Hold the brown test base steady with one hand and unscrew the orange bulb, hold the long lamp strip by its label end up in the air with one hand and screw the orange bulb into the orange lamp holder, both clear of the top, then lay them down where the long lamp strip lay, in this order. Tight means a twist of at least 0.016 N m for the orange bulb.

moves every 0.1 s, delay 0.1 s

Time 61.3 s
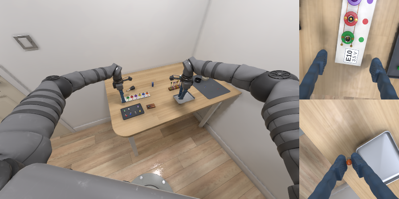C547 R559634382500600500503500600009e595549310 L443653400500600500533500405085e406566328

L500518500
L500514500
L500510500
hold
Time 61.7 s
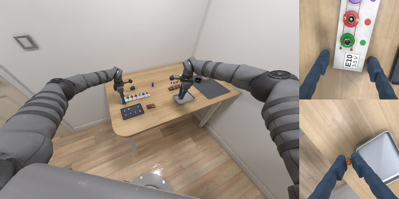C547 R559634382500600500503500600009e595549309 L443659400500600500533500405076e408569328

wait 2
L500503500500501500490
L500503500500501500490
L500503500500500500490
hold
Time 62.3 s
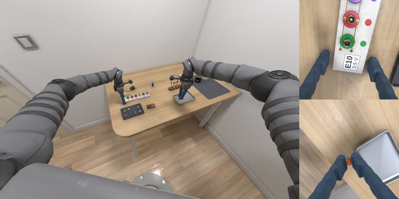C547 R559634382500600500503500600009e595549310 L443660400500600500532500405076e408569329

L500503500500500500484
hold
hold
hold
hold
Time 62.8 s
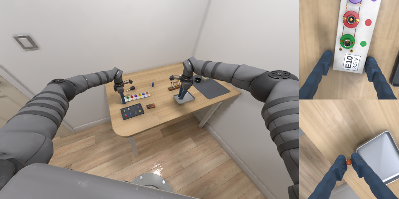C547 R559634382500600500503500600009e595549310 L443660400500600500532500405062e408569329

L500503499
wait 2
L500497499
L500491498
L502483493
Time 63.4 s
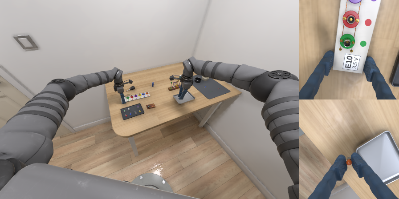C547 R559634382500600500503500600009e595549310 L443660400500600500532500405059e408569329

R498499500 L506476486
R489497499500499500500 L511474473
R476494498500497500500 L515476460
R457489497500495500500 L519478451
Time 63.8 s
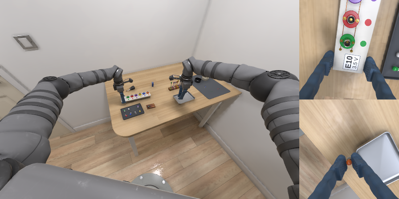C547 R558634382500600500503500600009e595549310 L445653395499600500532501405059e404566327

R442486496500493500500 L520479447
R432483496500492500500 L521480446
R428482495499492500500 L521480445
R426481495500492500500 L521481445
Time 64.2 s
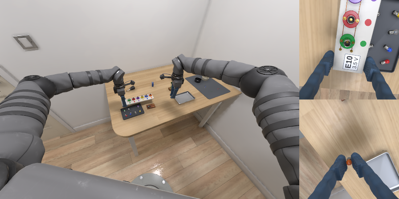C547 R540630381500600500496500600009e587546312 L452647379499600501532501405059e394561323

R426483494500492500500 L520481446
R433487495500492500500 L517484455
R443493496500493500500 L513487466
R462500497 L508493479
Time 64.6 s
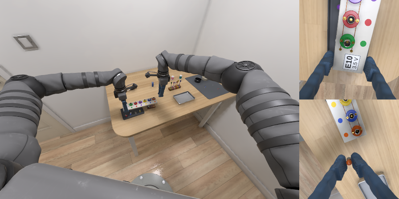C547 R518625379500600500487500599009e571544315 L457641363499600501532501405059e389559320

R479506498
hold
R498505500 L501499499
R499502500
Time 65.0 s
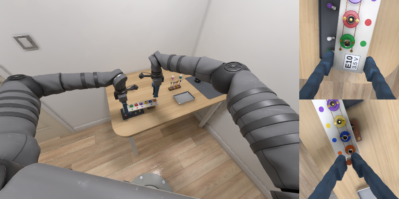C547 R511626379500600500484500599009e564545316 L459640359500600500532500405059e388558319

hold
hold
R500504500501500501500
R500508501501500502500
R500512501
